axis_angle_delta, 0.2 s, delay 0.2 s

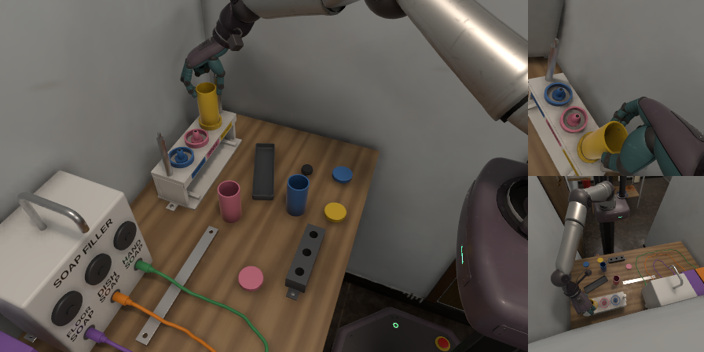R 753 -226 205, 0 0 -100, 90 43 0, 43, tips 15 16 124, 23 74 125, 6 74 125, -10 42 56, -22 41 51. Base. Camera 309 440 735, 27 -63 -73, -92 -39 0

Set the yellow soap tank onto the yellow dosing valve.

position: 0.0 0.1 -1.3; gripper: 2.9; thumb: 0.3 3.1 -0.8; index: -0.2 -1.7 -0.4; middle: 0.0 -1.5 -0.5; ring: 0.0 0.0 0.0; little: 0.1 0.0 0.0
base: 0.0 0.0 0.0
